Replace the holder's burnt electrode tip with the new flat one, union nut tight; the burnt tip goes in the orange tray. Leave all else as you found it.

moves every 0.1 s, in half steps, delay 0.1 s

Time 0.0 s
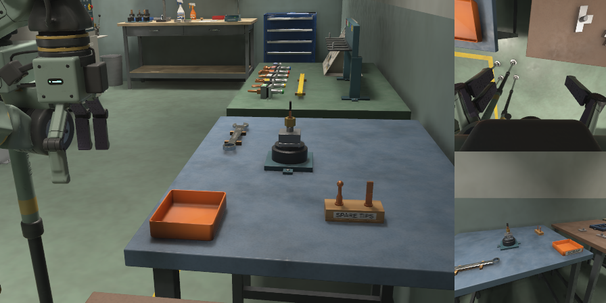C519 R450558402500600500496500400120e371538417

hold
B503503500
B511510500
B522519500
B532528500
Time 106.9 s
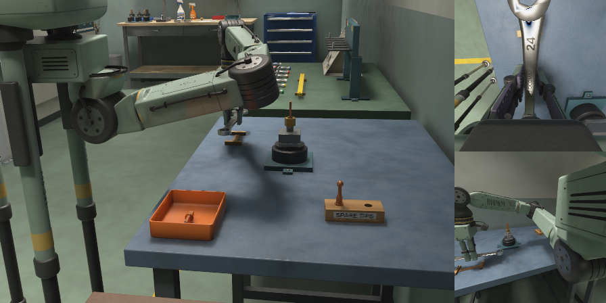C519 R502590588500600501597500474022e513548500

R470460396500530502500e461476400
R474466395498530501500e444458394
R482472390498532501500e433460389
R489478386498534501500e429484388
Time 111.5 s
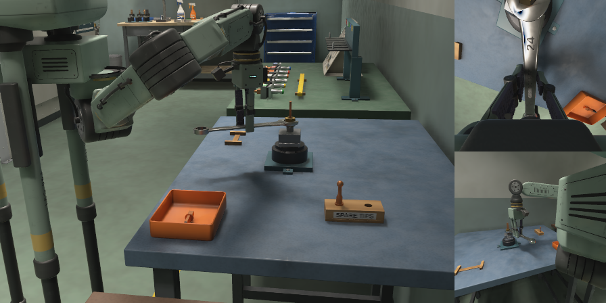C519 R511580535500600500526500403023e476533454

R496500517502516500500e512500509
R496500516500514500500e506494508
R497500514500512500500e509502506
R497500512500510500500e514512503
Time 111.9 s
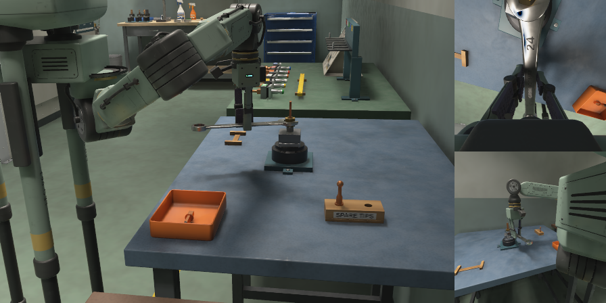C519 R511580538500600500516500401023e478533455

R498500510502508500500e516516504
R498500510502508500500e516516504
R500500510502508500500
R499500512502510500500
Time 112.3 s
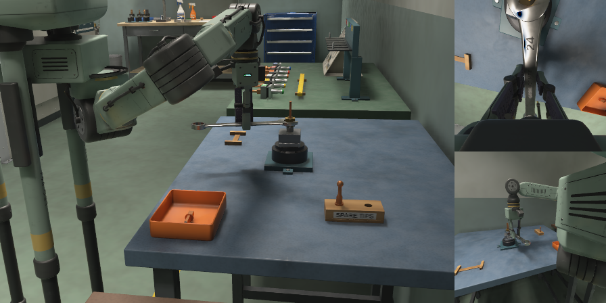C519 R510580539500600500511500401023e481535456

R499500512502510500500
R500500510
R500500510500508500500
R500500510500508500500
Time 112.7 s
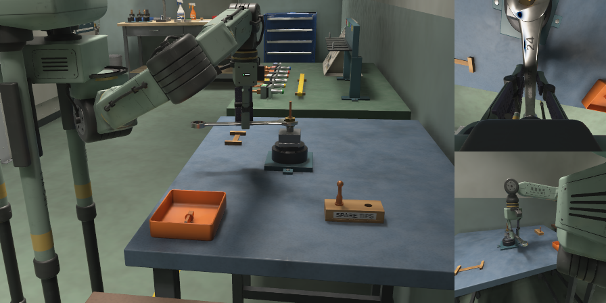C519 R510580541500600500507500400023e481534457

R500502510500508500500
R500502510502508499500
R500502510
hold
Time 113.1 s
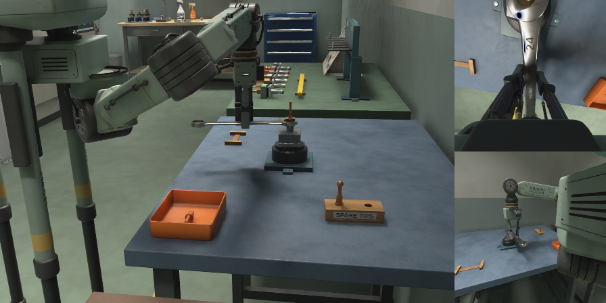C519 R510580541500600499504499400023e481534458

R500500510502506500500
hold
R500502510
hold
R500502508504502499500
R499502504504500501500
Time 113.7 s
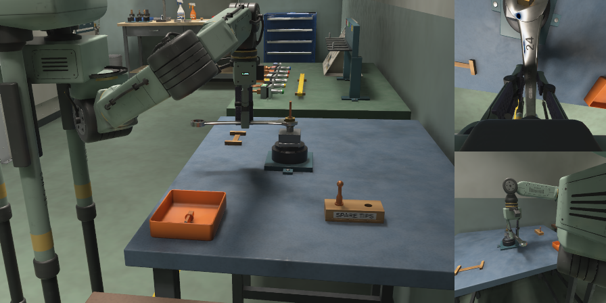C519 R510580541500600499503499400023e481533458

R500502502504498501500
R500502502502496500500
R500502500502494500500
R500500498502494500500
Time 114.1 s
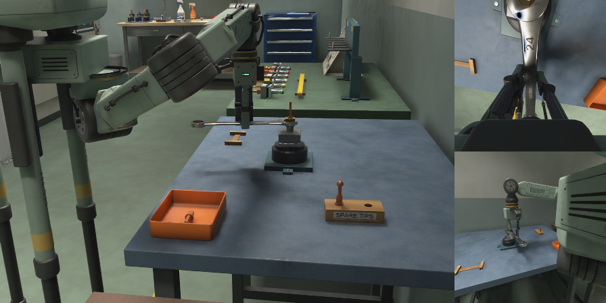C519 R510580541500600500505500400023e481535457

R497500495
R493500494500494500500
R478498488
R465498485
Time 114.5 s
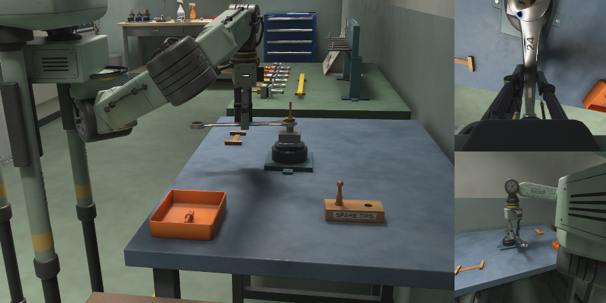C519 R509581540500600500508500400022e480536455

R457498483
R454498487500498500500
R452498494500490500500
R451498508500480500500e497500497
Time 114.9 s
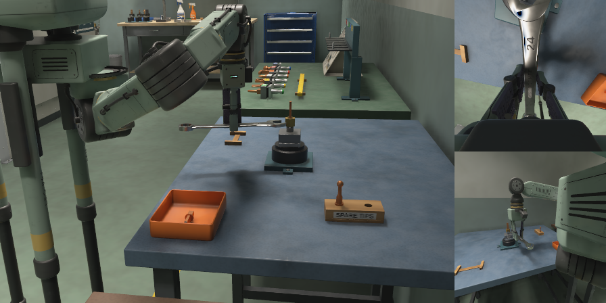C519 R500580537500600500510500401022e476537451

R464498530500466502500e524496520
R479498552500454502500
R492498566500450500500
R494500575500450500500
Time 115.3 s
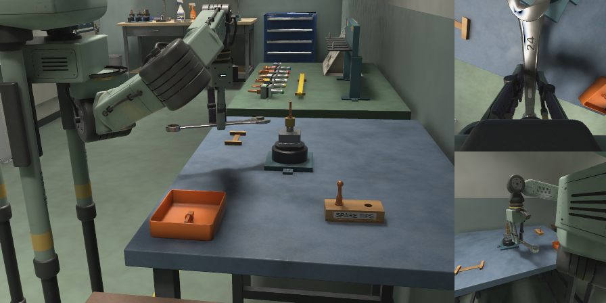C519 R494580544499600500535500406022e484537458

R495500579500450500500
R501502581502450500500
R508506584502450499500e559502578
R513512592502448499500e559504588
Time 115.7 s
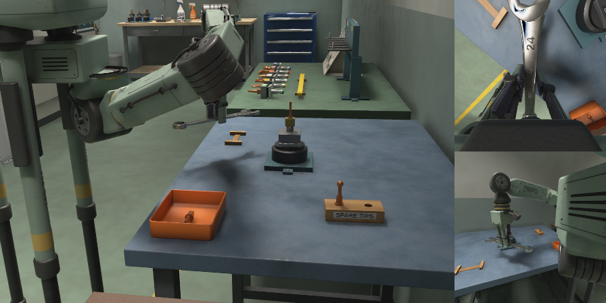C519 R494581560499600500566500425022e498537474

R517518597502448499500e555508594
R524524596502450500500e551518595
R531532594502454499500e546526591
R535538591502456499500e540532588
